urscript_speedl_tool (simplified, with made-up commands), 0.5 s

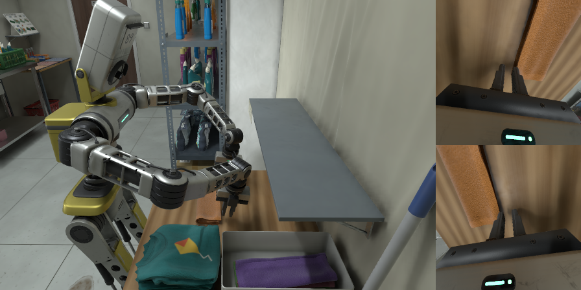R 28 693 836, -18 97 14, 98 18 1, 16. L 20 696 1057, -19 98 -2, -98 -19 -2, 16. Base. Camera 1559, 0 45 89, 100 1 0

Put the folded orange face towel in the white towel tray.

right: speedl(in_tool([0.001, -0.007, -0.057, -0.31, -0.05, 0.34]), a=5)
right: rq_move(203)
left: speedl(in_tool([-0.002, -0.020, -0.009, 0.17, 0.01, -0.02]), a=5)
left: rq_move(218)
set_base([0.000, 0.000, 0.000])
